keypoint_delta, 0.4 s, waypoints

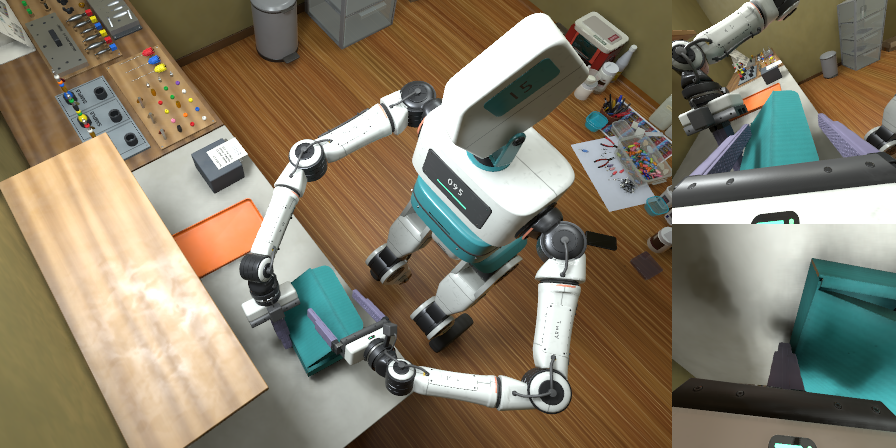R -72 1274 309, 25 86 -44, 87 0 49, 0. L 50 1197 385, -53 39 75, 85 26 46, 124. Base. Camera 2120, 4 89 46, 100 -4 0

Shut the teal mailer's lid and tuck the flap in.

R500500500496500498504500502 L501511500501499499501499499
